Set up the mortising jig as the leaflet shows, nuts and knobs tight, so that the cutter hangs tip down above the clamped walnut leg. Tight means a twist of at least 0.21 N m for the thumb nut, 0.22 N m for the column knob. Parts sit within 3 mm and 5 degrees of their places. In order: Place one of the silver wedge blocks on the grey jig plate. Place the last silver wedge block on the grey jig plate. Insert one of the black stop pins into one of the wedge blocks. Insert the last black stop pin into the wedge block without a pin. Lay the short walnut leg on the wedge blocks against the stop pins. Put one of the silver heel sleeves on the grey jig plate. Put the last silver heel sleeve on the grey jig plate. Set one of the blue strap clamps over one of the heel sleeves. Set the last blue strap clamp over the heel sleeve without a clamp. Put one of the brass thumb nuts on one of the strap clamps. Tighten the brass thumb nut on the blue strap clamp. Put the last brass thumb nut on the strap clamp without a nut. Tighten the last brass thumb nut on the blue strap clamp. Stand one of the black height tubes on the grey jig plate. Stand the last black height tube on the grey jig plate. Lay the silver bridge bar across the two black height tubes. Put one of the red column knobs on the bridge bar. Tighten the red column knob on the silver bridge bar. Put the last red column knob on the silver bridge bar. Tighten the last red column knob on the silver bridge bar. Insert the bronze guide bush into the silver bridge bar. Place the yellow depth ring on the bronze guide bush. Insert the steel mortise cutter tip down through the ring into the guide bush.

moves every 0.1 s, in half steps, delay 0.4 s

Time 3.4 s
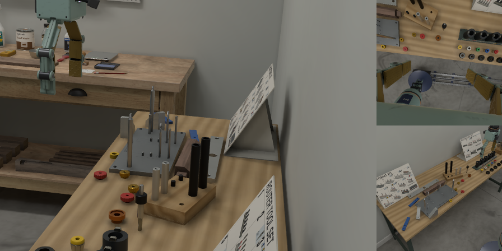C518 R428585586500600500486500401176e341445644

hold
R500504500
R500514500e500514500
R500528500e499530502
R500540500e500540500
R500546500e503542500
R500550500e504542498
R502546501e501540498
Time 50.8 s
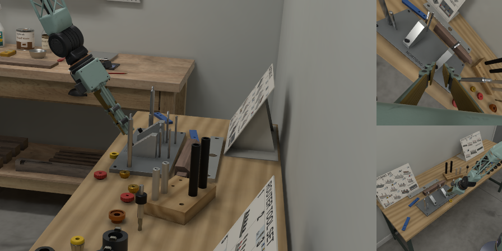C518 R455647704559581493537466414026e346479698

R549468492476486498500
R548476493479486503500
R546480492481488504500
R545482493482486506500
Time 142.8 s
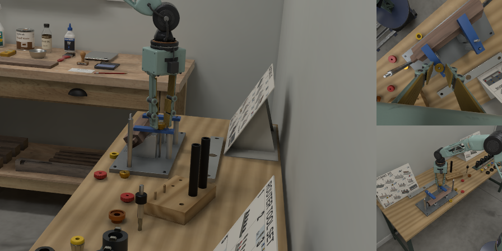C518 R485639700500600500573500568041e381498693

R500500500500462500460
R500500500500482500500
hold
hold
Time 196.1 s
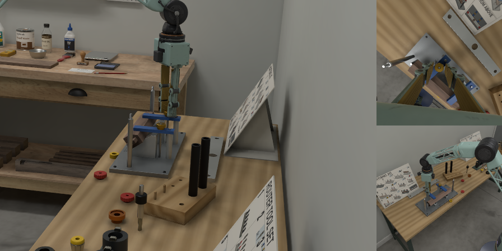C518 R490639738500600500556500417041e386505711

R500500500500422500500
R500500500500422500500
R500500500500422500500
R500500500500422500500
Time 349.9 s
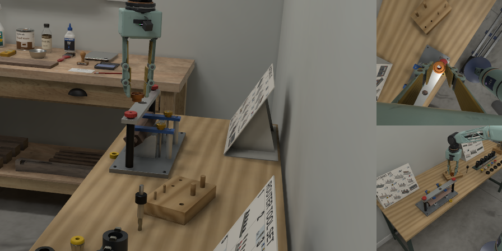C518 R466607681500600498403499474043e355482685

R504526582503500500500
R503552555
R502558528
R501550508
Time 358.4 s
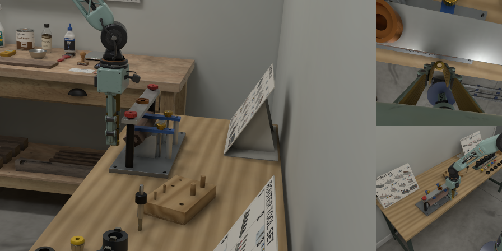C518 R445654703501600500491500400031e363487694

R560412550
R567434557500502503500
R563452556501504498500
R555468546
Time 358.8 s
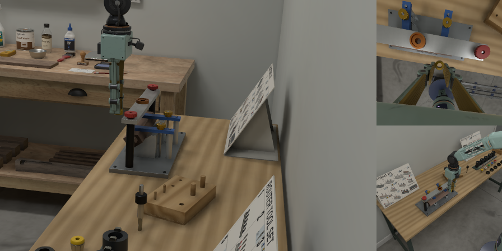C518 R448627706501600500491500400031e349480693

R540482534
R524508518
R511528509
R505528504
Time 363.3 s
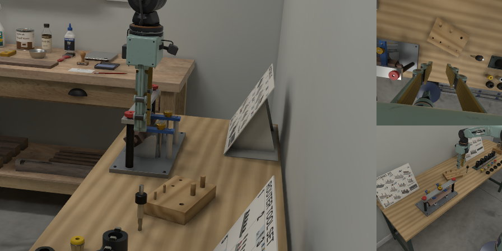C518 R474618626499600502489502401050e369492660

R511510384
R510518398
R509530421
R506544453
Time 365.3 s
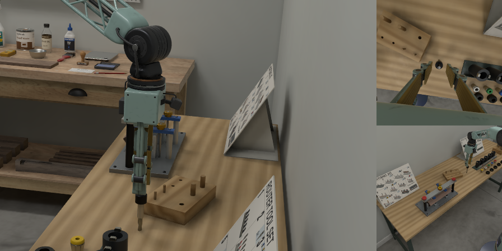C518 R479642578499600500490500401050e383512631

hold
hold
R500500500498500499460
R500500500500500500460
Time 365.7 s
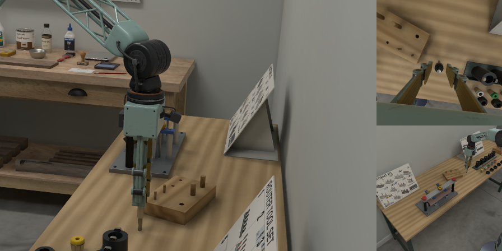C518 R479649578499600500490500401050e385515629

R499498502500500500460
R500500500500500500460
R500500500500500500469
hold
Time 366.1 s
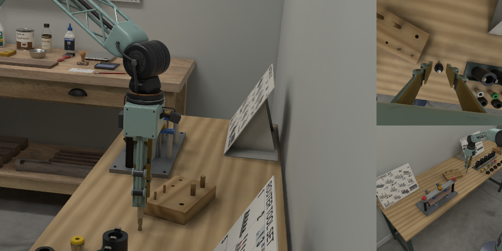C518 R479649578500600500490500401050e385515630

hold
hold
R500488500
R499470502
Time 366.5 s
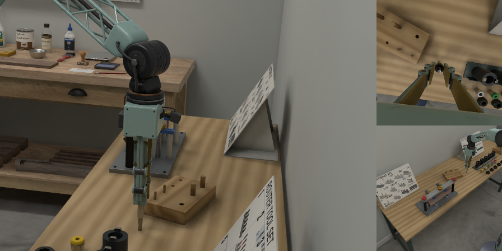C518 R479649578500600500490500401029e385515630

R499442507
R500420518
R497406544
R494408569
R494424594
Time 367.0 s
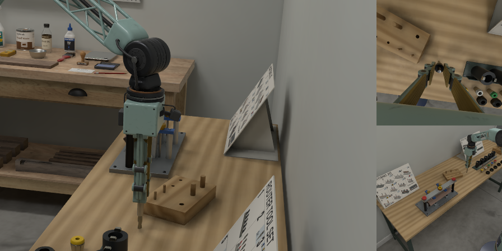C518 R479647578500600500490500401029e384514630

R492444611
R492454619502502501500
R490456620
R490458620
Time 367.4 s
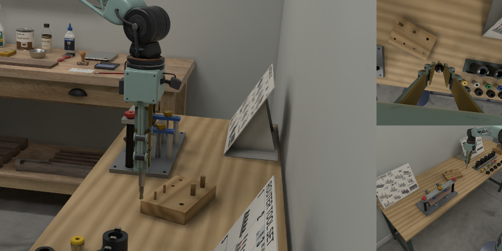C518 R478628587501600499490499401029e378505638

R492458619
R492458619
R490458620
R490458620503500503500
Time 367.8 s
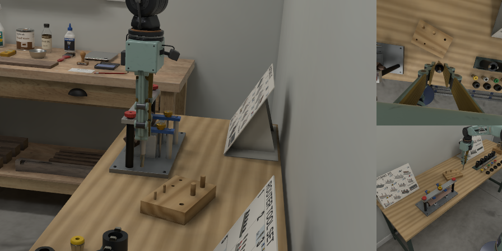C518 R476617612501600498489498401029e370495653

R493458620
R493460620
R490460620
R490458620
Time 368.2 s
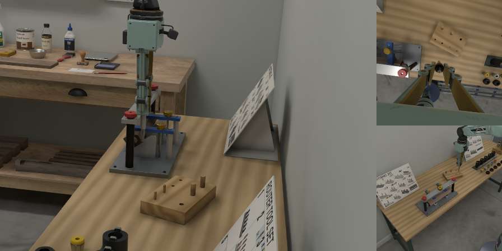C518 R474608638501600498489498401029e364488666

R492460621504502501500
R492458621
R493458620
R493460620
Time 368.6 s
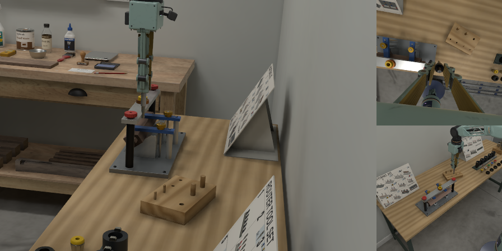C518 R472598665500600498489498401029e358484678

R492462619
R492470611
R494482597
R496514573
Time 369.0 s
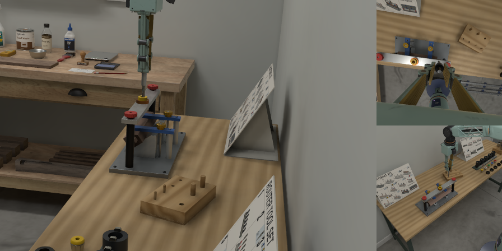C518 R470589691500600498488498401029e354482688

R498542548
R501554524504500501500
R499548507
R500532500
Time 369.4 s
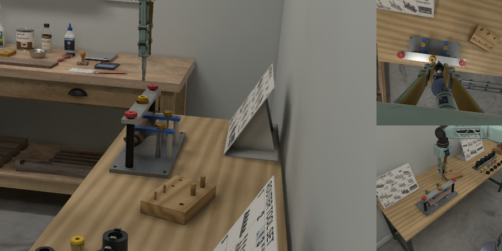C518 R468583715500600498488498401029e353481697

R500516500
R500504500
hold
hold
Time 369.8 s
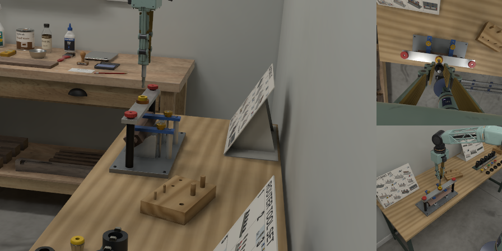C518 R468593721499600499488499401029e355483700

R500508500
R500518500
R500526500
R500530500498500499500
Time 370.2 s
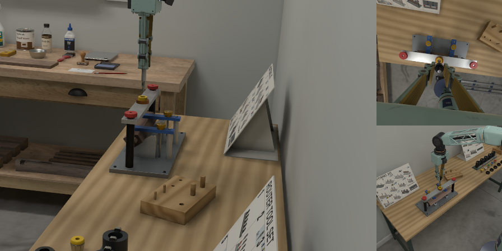C518 R468595721500600500488500401029e355483700

R500536500
R500538500
R498534499
R500526500
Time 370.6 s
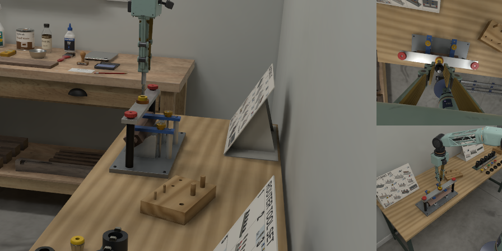C518 R468599721499600499488499401029e356484700

R500516500
R500512500
hold
hold
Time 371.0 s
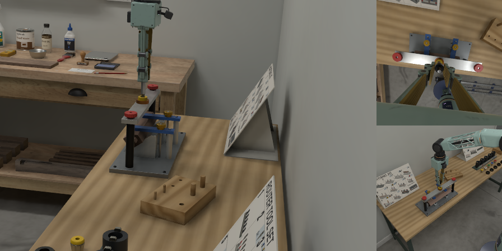C518 R468606721500600499488499401029e358485701

hold
hold
R500510500
R500522500
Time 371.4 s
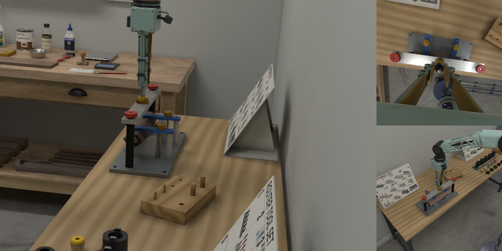C518 R468610721500600499488499401029e359485701

R500534500
R500538500
R500532500
R500518500
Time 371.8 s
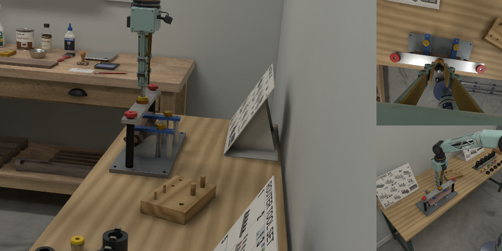C518 R468611721500600499488499401029e359485701

hold
R500502500
hold
hold
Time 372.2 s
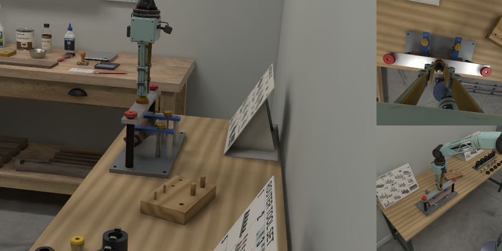C518 R468619721500600499488499401029e362487701

R500502500500500500514
R500502500500500500513
hold
hold
hold
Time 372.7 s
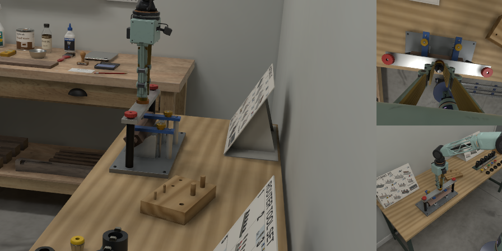C518 R468619721500600499488499401029e362487701

hold
R500494500
R500484500
R498468499
R500450500
R496436502500500500540
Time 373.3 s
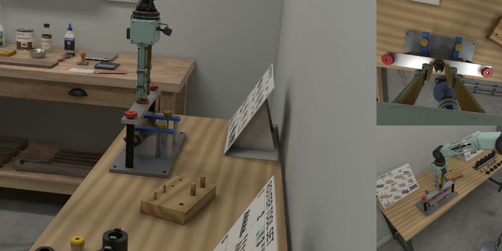C518 R468620721500600499488499401042e362487701

R487432502499500502540
R477430502499500502540
R468428504500500503536
R461434506
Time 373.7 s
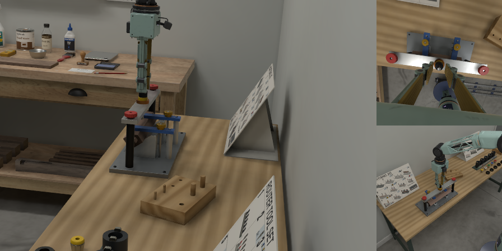C518 R468613721500600499488499401042e359485701

R466446506
R473460504
R485474503
R490488502
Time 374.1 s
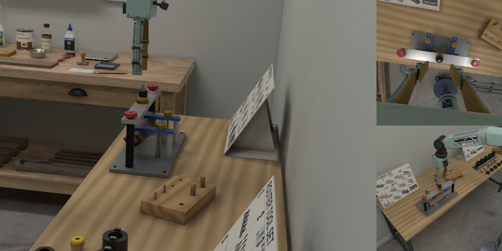C518 R463597722500600499488499401082e351481700

hold
R500500500
R503500500500500500500
R500500500
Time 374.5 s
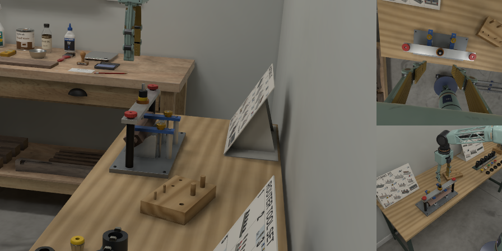C518 R457588723500600499488499401090e344478699

hold
hold
hold
hold
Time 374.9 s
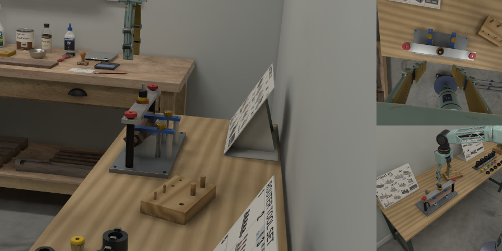C518 R457587723500600499488499401090e344478699

hold
hold
hold
hold
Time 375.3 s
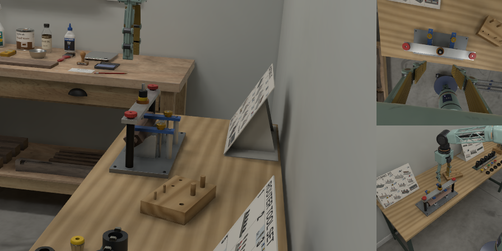C518 R457587723500600499488499401090e344478699

hold
hold
hold
hold
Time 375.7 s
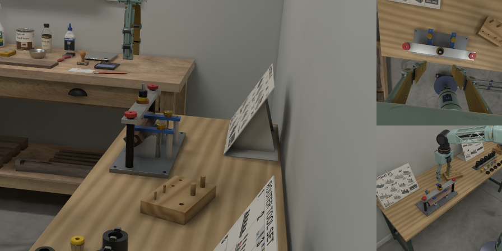C518 R457587723500600499488499401090e344478699

done
